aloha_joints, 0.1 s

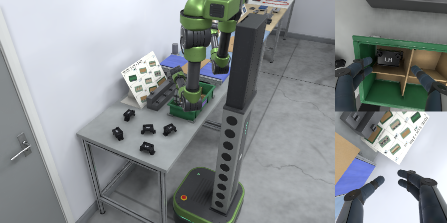R joints 55 1 123 18 -97 -87, 455 -485 1195, 83 30 -47, 22 61 76, 28, tips 0 -23 146, 12 22 146, -12 22 146. L joints -49 -3 100 24 -70 136, 319 -105 968, -1 7 -100, 1 -100 -7, 85, tips 0 53 145, 12 -49 147, -12 -49 147. Torso joints 828. Base. Camera -434 1362 2032, 41 -70 -58, -87 -50 -1
[-0.847, -0.060, 1.748, 0.425, -1.219, 2.382, 0.67, 0.000, 0.053, 0.145, 0.012, -0.049, 0.147, -0.012, -0.049, 0.147, 0.954, 0.023, 2.139, 0.320, -1.700, -1.526, 0.22, 0.000, -0.023, 0.146, 0.012, 0.022, 0.146, -0.012, 0.022, 0.146, 0.828, 0.000, 0.000, 0.000]

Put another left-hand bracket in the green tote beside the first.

[-0.848, -0.060, 1.752, 0.423, -1.224, 2.387, 0.65, 0.000, 0.050, 0.145, 0.012, -0.049, 0.147, -0.012, -0.049, 0.147, 0.954, 0.023, 2.140, 0.320, -1.700, -1.526, 0.22, 0.000, -0.023, 0.145, 0.012, 0.022, 0.146, -0.012, 0.022, 0.146, 0.828, 0.000, 0.000, 0.000]
